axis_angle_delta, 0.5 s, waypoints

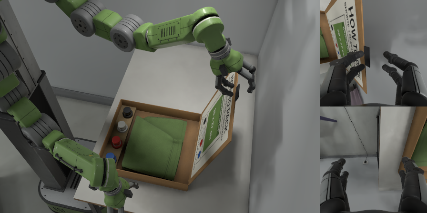R 460 -350 180, 17 0 -99, 1 100 0, 126, tips 18 -74 146, 18 74 147, -18 74 147, -18 -74 147. L 761 -7 495, 53 -1 -85, 85 -1 53, 45, tips 19 30 147, 18 -31 147, -18 -30 147, -18 30 147. Base. Camera 657 -662 1220, -14 58 -80, 97 23 0

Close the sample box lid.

right position: 0.0 0.0 0.0; index: 0.0 -0.1 0.0; middle: 0.0 0.0 0.0; ring: 0.0 0.1 0.0
left position: -0.5 0.2 -4.8; thumb: 0.0 0.0 0.0; index: 0.0 0.0 0.0; middle: 0.0 0.0 0.1; ring: 0.0 0.0 0.1
base: 0.0 0.0 0.0
